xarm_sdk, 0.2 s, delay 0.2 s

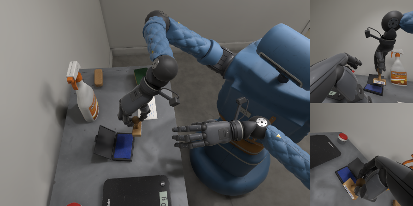R 601 -299 139, 0 0 -100, 87 -50 -1, 21, tips 17 28 123, 25 64 125, 6 65 124, -14 59 121. L 520 -151 141, 29 -80 -53, -82 8 -57, 96, tips 17 13 122, 29 -106 123, 6 -107 125, -18 -107 121. Camera 838 -7 769, -43 -38 -82, -65 76 0
right.set_servo_cartesian([600.7, -299.0, 138.9, -179.7, -0.1, 59.9])
right.set_gripper_position(183)
right.move_thumb(16.7, 27.7, 123.1)
right.move_index(25.1, 64.3, 124.6)
right.move_middle(5.6, 65.3, 124.2)
right.move_ring(-13.6, 58.8, 120.9)
left.set_servo_cartesian([519.7, -150.9, 140.8, -133.3, -39.0, -129.5])
left.set_gripper_position(850)
left.move_thumb(16.6, 12.9, 121.5)
left.move_index(29.1, -106.0, 123.5)
left.move_middle(5.6, -106.9, 124.6)
left.move_ring(-18.0, -107.0, 121.0)

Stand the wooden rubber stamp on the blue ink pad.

right.set_servo_cartesian([660.9, -311.9, 113.8, -180.1, -0.3, 59.9])
right.set_gripper_position(44)
right.move_thumb(17.7, 38.7, 120.0)
right.move_index(24.1, 57.3, 122.6)
right.move_middle(5.6, 61.3, 123.2)
right.move_ring(-13.7, 58.7, 120.9)
left.set_servo_cartesian([519.3, -151.0, 141.2, -133.3, -39.0, -129.6])
left.set_gripper_position(846)
left.move_thumb(16.7, 13.0, 121.5)
